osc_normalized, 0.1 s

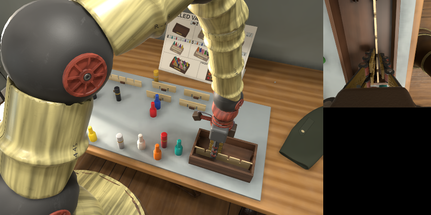R 513 -177 57, 1 0 -100, -99 -10 -1, 11. Base. Camera -22 -247 820, 61 32 -72, 45 -89 -1

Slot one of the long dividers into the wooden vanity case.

[0.000, 0.000, 0.000, 0.000, 0.000, 0.000, 0.76, 0.000, 0.000, 0.000]
